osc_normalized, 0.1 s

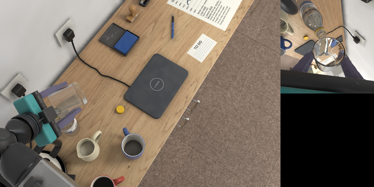R 708 342 245, 57 -45 -69, 82 27 50, 77. Camera 406 203 978, 35 -9 -93, -20 -98 2

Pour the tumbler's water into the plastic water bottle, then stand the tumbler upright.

[-0.003, 0.001, 0.002, -0.012, 0.001, -0.001, -0.04]
